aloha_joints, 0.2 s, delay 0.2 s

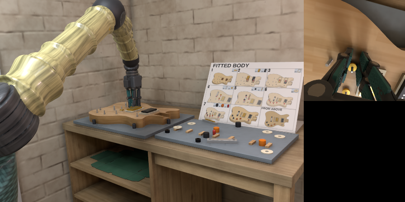R joints 122 -3 27 62 -24 -64 42, 931 19 957, 1 0 -100, -24 -97 -1, 19. Torso joints 572. Camera -277 -815 1257, 84 51 -20, 50 -86 -6
[2.127, -0.047, 0.477, 1.086, -0.419, -1.117, 0.736, 0.17, 0.572]

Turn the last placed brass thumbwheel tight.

[2.149, -0.074, 0.415, 1.100, -0.344, -1.096, 0.980, 0.14, 0.572]
